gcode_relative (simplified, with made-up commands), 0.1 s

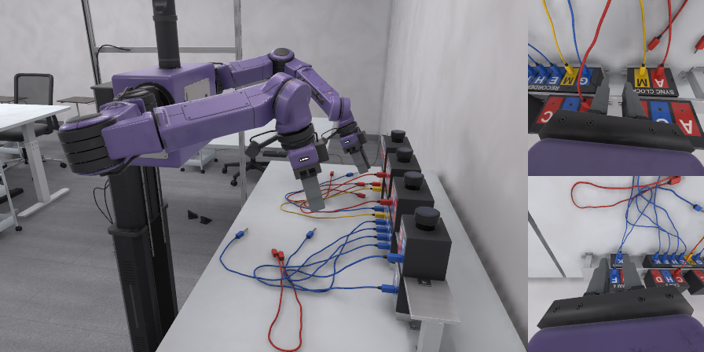R 505 -377 1115, 27 7 -96, -25 97 1, 26. L 621 168 991, 44 -11 -89, 24 97 0, 26. Base. Camera 559 -1087 1446, -20 91 -37, 98 21 -1

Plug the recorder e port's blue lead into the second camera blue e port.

T2 G91 G1 X-3.6 Y18.2 Z-12.9 A-0.1 B0.0 C-3.4 S25.6
